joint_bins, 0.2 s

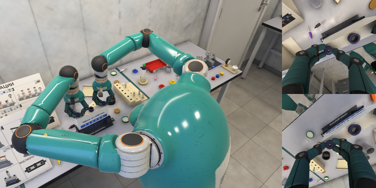R joints 100 43 -76 107 95 -86 45, 402 -36 169, 0 0 -100, 77 64 0, 14, tips 0 -16 145, 12 16 146, -12 15 147. L joints 88 47 -63 102 -91 96 -67, 449 97 169, 0 1 -100, -77 -64 0, 15, tips 0 17 146, 12 -16 147, -12 -15 147. Torso joints 473. Base. Camera -146 509 924, 38 -63 -67, -84 -55 4

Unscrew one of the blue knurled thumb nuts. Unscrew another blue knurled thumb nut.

126 128 128 128 127 128 39 1 128 125 130 128 130 129 128 129 129 127 127 128 127 126 128 216 0 128 126 126 128 131 127 128 131 127 129 128 128 128
